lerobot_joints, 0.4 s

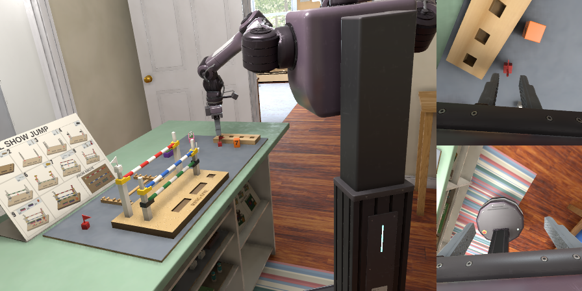R joints 122 36 -106 113 -83 25 165, 420 -136 1099, 0 0 -100, 0 -100 0, 110. L joints 101 -15 132 70 56 23 -63, 576 302 898, 0 1 -100, -100 8 0, 32. Torso joints 766. Base. Camera -910 471 1379, 93 -10 -34, -15 -98 -11
{"right_j1.pos": 122.0, "right_j2.pos": 36.1, "right_j3.pos": -105.9, "right_j4.pos": 113.4, "right_j5.pos": -83.5, "right_j6.pos": 24.8, "right_j7.pos": 165.1, "right_grip.pos": 100, "left_j1.pos": 101.2, "left_j2.pos": -14.9, "left_j3.pos": 131.8, "left_j4.pos": 70.1, "left_j5.pos": 55.8, "left_j6.pos": 22.9, "left_j7.pos": -62.8, "left_grip.pos": 29, "t1.pos": 765.5, "forward.pos": 0.0, "left.pos": 0.0, "turn_left.pos": 0.0}

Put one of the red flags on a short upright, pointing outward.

{"right_j1.pos": 122.0, "right_j2.pos": 36.1, "right_j3.pos": -105.9, "right_j4.pos": 113.4, "right_j5.pos": -83.5, "right_j6.pos": 24.8, "right_j7.pos": 165.1, "right_grip.pos": 100, "left_j1.pos": 97.7, "left_j2.pos": -13.5, "left_j3.pos": 132.6, "left_j4.pos": 66.8, "left_j5.pos": 54.0, "left_j6.pos": 22.0, "left_j7.pos": -61.6, "left_grip.pos": 29, "t1.pos": 765.5, "forward.pos": 0.0, "left.pos": 0.0, "turn_left.pos": 0.0}
